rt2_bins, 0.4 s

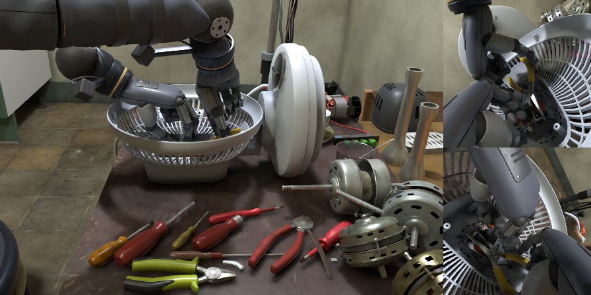R 688 26 79, 28 -19 -94, -14 96 -24, 44, tips 15 6 124, 15 87 125, 7 44 74, -10 40 66, -21 39 60. L 610 58 49, 32 3 -95, -94 -6 -32, 5, tips 15 -38 122, 24 -57 124, 6 -59 124, -10 -41 61, -21 -41 55. Camera 666 -646 396, 3 89 -45, 100 -2 2

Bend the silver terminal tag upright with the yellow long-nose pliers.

0 129 127 127 123 124 120 165 128 130 128 128 125 128 128 128 126 128 129 126 128 128 126 128 128 128 128 128 128 247 128 128 128 128 128 128 128 128 128 128 128 128 128 128 128
